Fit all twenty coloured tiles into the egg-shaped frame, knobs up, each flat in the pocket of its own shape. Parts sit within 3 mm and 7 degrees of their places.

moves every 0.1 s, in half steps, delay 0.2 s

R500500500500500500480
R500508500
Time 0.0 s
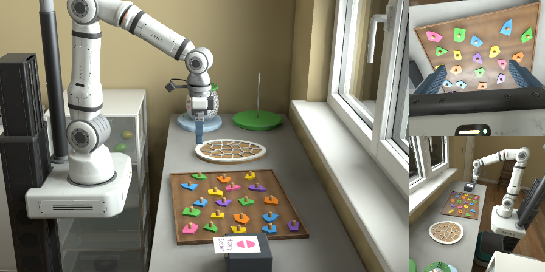C521 R496647623501600500499500600110e413553645

R500524500500500500460
R502550498500504500500
R504578498500512500460
R506602498500522500466
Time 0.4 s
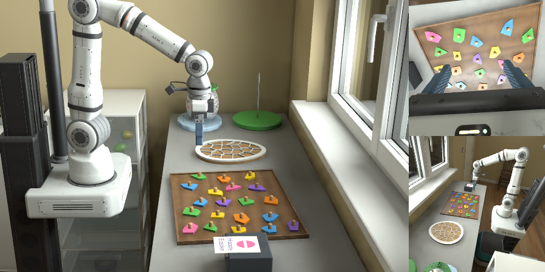C521 R497650623501600500499500600088e414553645

R504616498500528500460
R502620498500532498464
R502614498500532498469
R502598498500528500500
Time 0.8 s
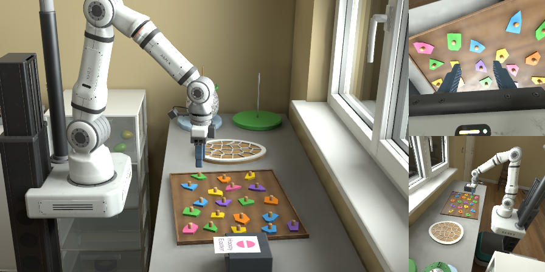C521 R498672622500600500515500599052e426555642

R502580498500524500500
R500558500500516498500
R498538500500508498500
R500520500
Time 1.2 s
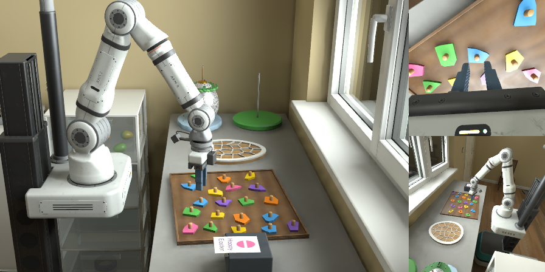C521 R498692622501600500534500594025e442560638

hold
R500500500500500500500
hold
hold
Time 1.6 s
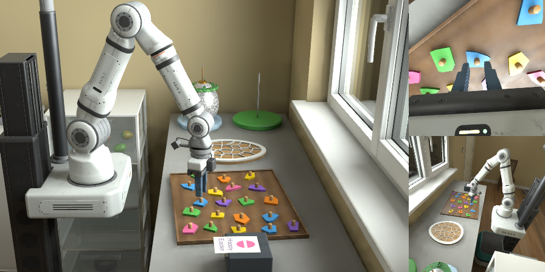C521 R498696622501600500536500593025e446561637

R500506500
R500514500
R500522500
R500526500
R500522500
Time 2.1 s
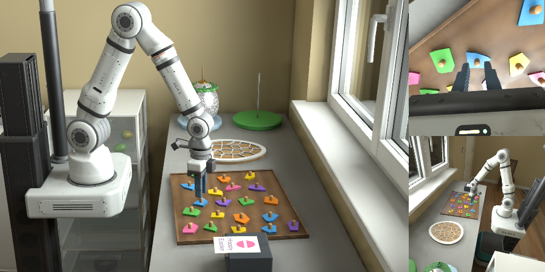C521 R498697622501600500536500593025e447562636

R500518500
R500510500
hold
hold
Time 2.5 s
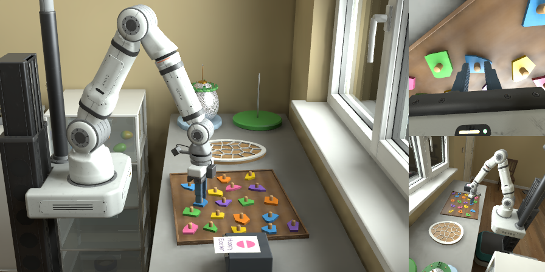C521 R498702622501600500536500593025e451564635

R500500500500500500475
hold
hold
hold
hold
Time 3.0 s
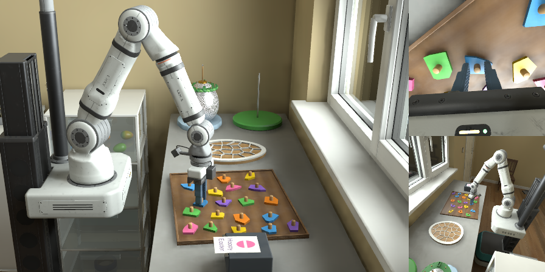C521 R498703622501600500536500593021e452564635

hold
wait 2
R500484502
R502466506500498500500
R504448530500486500500
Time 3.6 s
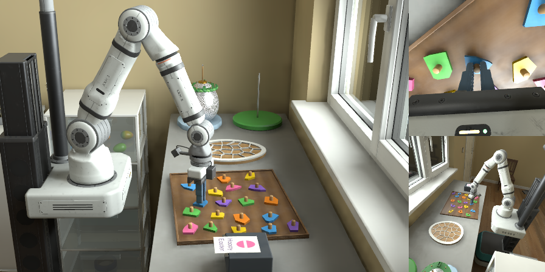C521 R498703622501600500536500593011e452564635

R507442561500470500500
R513452593500450500500
R515468614500434500500
R516484624500426502500
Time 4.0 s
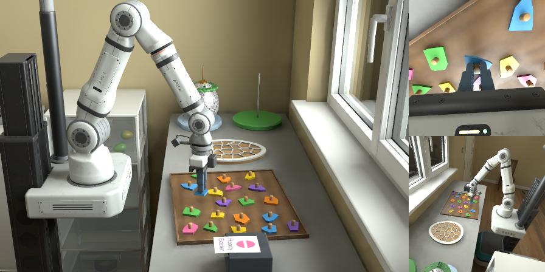C521 R499693628501600500526500597011e444560640

R514492627502426502500
R514498627502426500500
R516502628502426500500
R516502628502426500500
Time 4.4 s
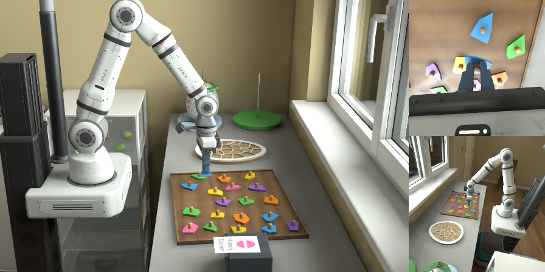C521 R503689653500600499477501597011e442559650

R516502628502426500500
R516502628502426500500
R516504628502428500500
R515508622502430500500
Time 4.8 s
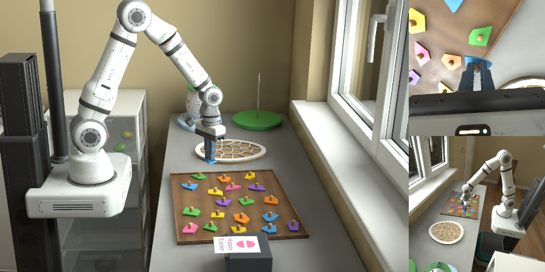C521 R507689680501600500430501572011e446562660

R515512614502434500500
R513516593502444500500
R510518573502458500500
R506518549502474500500
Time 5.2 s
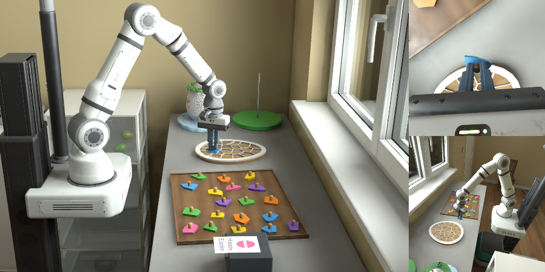C521 R510690705500600500404500529011e451567673

R504516528500488500500
R501510512500496500500
hold
R500500500
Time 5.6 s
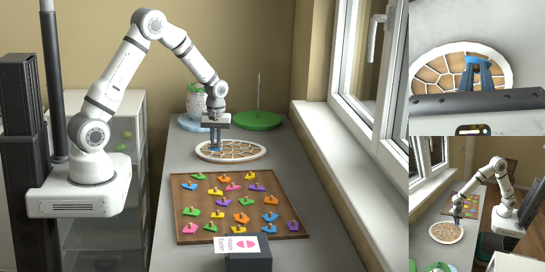C521 R512693716500600500400500508011e455571679

hold
R500502500
R500508498
R502518498
R502524500
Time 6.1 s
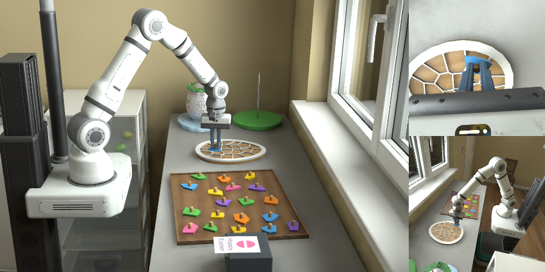C521 R512694717500600501400500508011e455572680

R502524500
R500520500
R500514500
R498512500
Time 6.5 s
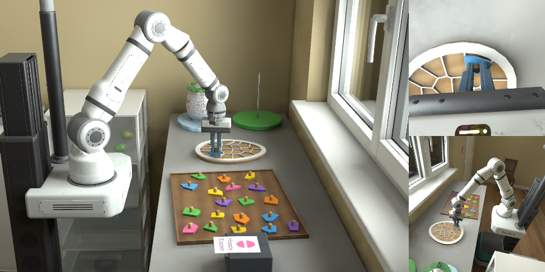C521 R512698717500600500400500508011e457574681

R498510500
hold
R500502500
hold
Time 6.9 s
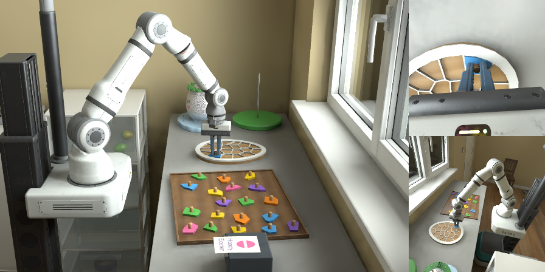C521 R512701717500600501400500508011e459575682

hold
R500500500500500500514
hold
hold
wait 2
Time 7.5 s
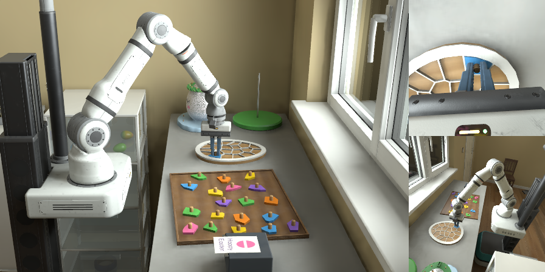C521 R512702717500600501400500508011e459575682

hold
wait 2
R500494500
R500488500500502500500
R500480498500514500500
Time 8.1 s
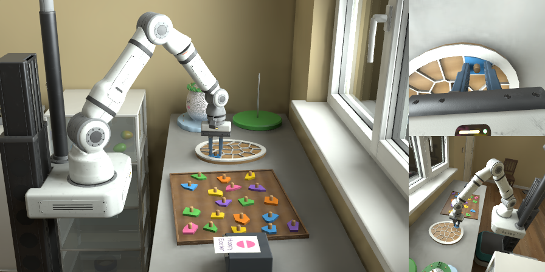C521 R512702717500600500400500508025e459575682

R498474494500530500500
R495470484500550500500
R490468471500566500500
R485472457500572500500
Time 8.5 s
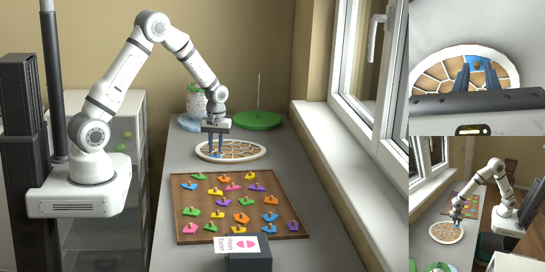C521 R512697716500600501403500522025e457573681

R482478446500572500500
R481484440500572500500
R479490438498574500500
R479494436498574502500
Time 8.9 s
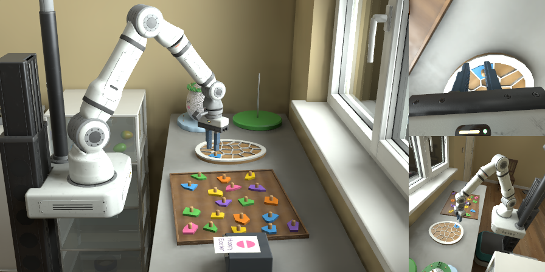C521 R509692707501600501426500567025e452568675

R479498434500572502500
R479498434500572500500
R479500436500572500500
R481502440500572500500
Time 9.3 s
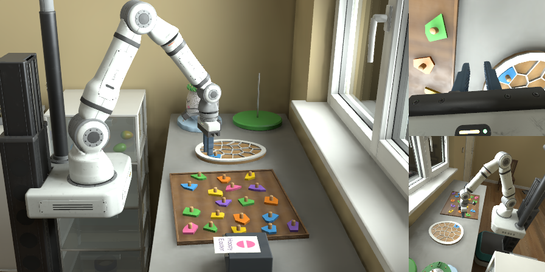C521 R504691693500600501471499596025e448564668

R482506444498574500500
R484508451498574500500
R485508457500572500500
R489510465500568500500
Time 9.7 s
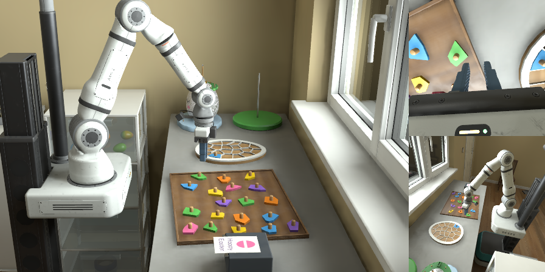C521 R500692681501600500523500597025e444561662

R490512471500564500500
R494512477500554500500
R493512481500542502500
R497510490500526500500
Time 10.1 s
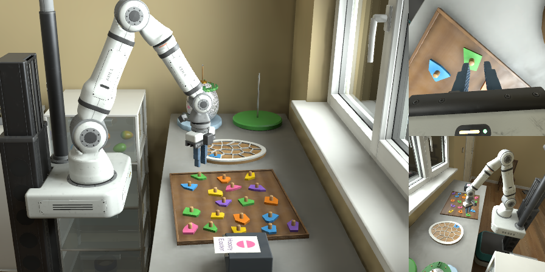C521 R498694674501600501566499575025e444561659

R498508494500512500500
R498504498498504500500
hold
R500500502500500500500
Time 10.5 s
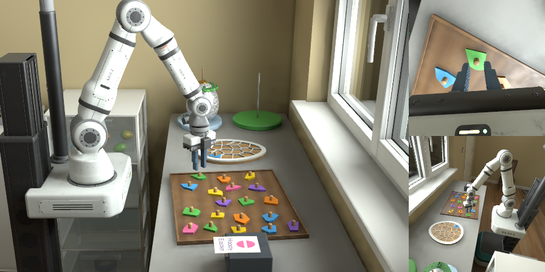C521 R497696672501600501578499563025e445561658

hold
hold
R500508500
R500516500
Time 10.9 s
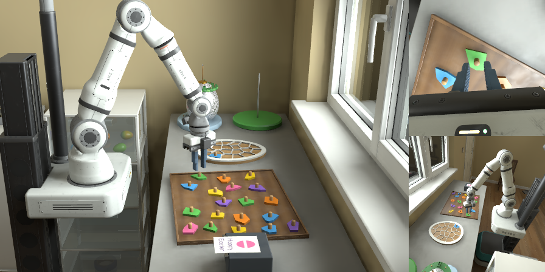C521 R497696672501600500578499563025e445561658

R500524498
R500526500
R500522500
R500514500
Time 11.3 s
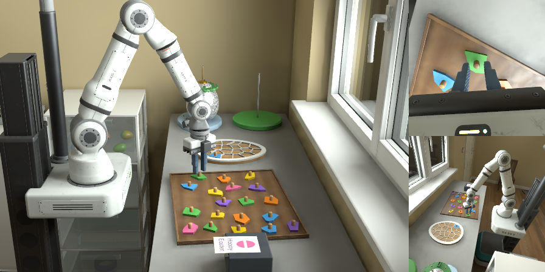C521 R497700672501600500578499563025e448562659

R500506500
hold
R500500500
R500500500500500500475
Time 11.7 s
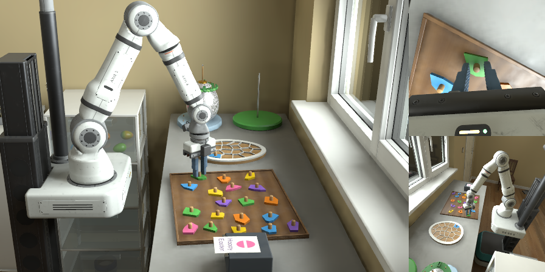C521 R497703672501600500578499563025e451564660

hold
hold
hold
hold
hold
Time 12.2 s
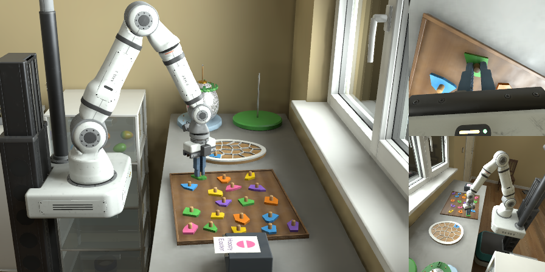C521 R497703672501600500578499563011e451564660

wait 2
R498492500
R500484500500498500500
R502472504500486500500
R505464510500470500500
R510458529500450500500
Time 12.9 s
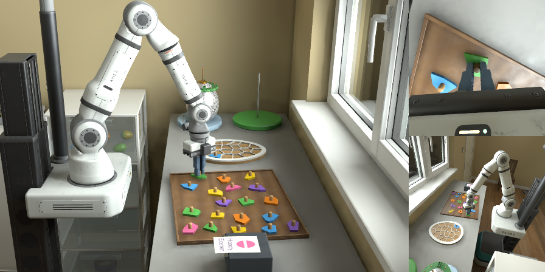C521 R497701672501600500577499563011e450563659

R517458545500436500500
R523466562500430500500
R529476570500428500500
R530484577500428500500
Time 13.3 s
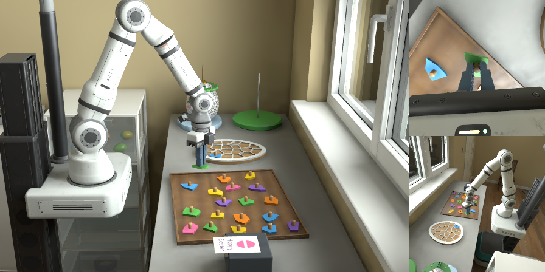C521 R499693677501600500553500585011e444561660

R528490576500428500500
R528494576502428500500
R528498576502428500500
R530500579500428500500
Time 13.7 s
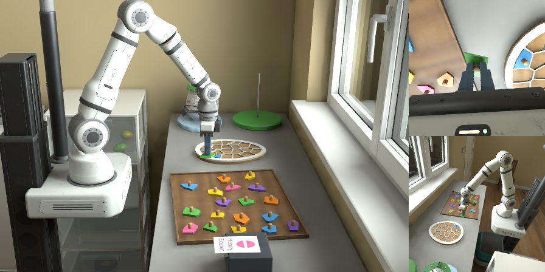C521 R505689693501600500503500600011e446563666

R528500578500428500500
R528500576500428500500
R530502577502428500500
R530504577502428500500
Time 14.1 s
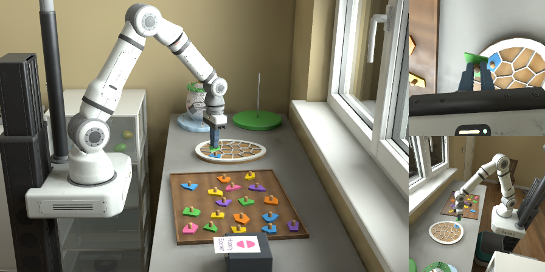C521 R511689709500600500453500588011e452568674

R528504576500428500500
R525504570500428500500
R523508564502428500500
R522510554502432500500
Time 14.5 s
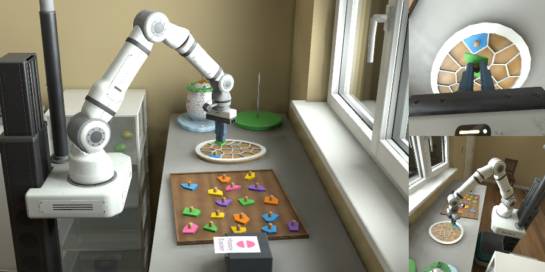C521 R518689725500600500415500553011e457574683

R517512545500436498500
R513512537500446498500
R510512527500460500500
R507510519500476500500
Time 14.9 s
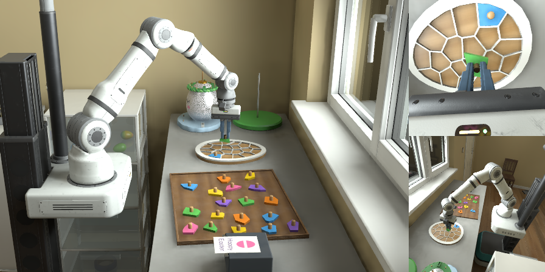C521 R522691737500600500400500505011e461581690

R503508510502486500500
R502504504
hold
R500500500
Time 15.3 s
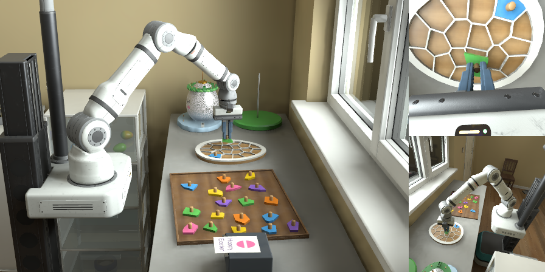C521 R524693741500600500401500484011e463584693

hold
R500502500
R500508500
R500518500
R500524500
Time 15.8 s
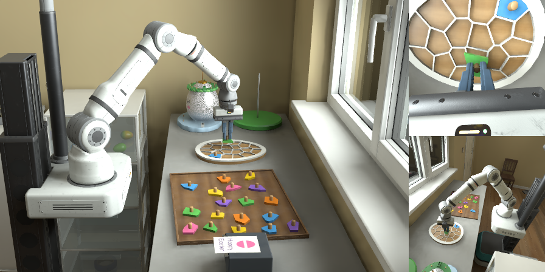C521 R524694741500600500401500484011e463584693

R500524500
R498520500
R498516500
R500510500
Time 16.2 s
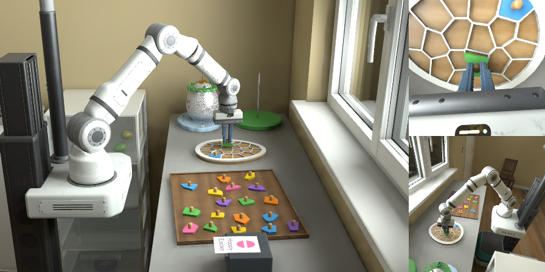C521 R524698741500600500401500484011e464586694

R502508500
hold
R500502500
hold
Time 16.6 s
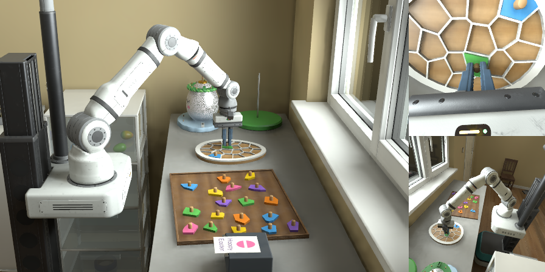C521 R524701741500600500401500484011e465587695

hold
R500500500500500500514
hold
hold
hold
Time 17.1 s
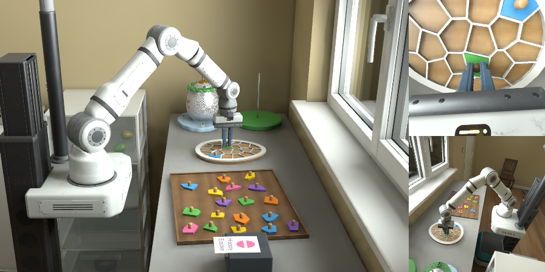C521 R524701741500600500401500484012e465587695

hold
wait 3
R500484498
R503468492
R511456463500510500500
